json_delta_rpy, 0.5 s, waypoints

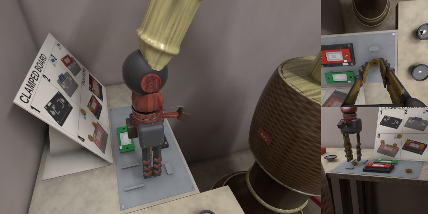R 588 43 45, 0 -1 -100, -3 100 -1, 34. Camera 627 354 492, -17 -76 -63, -98 21 0

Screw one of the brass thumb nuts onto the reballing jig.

{"arm": {"position": {"x": 1.2, "y": -0.8, "z": -15.7}}}
